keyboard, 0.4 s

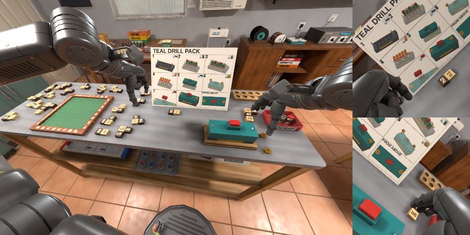R 276 299 268, -1 100 0, 5 0 100, 95, tips 15 -8 124, 21 102 126, 4 101 125, -13 102 121, -28 100 105. L -135 248 346, 0 100 0, -31 0 -95, 39, tips 15 -9 124, 15 -84 125, 7 -43 74, -10 -40 66, -22 -39 60. Base. Head 18 40. Camera 419, -3 73 69, 100 4 0

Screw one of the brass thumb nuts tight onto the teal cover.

R> d7 s3
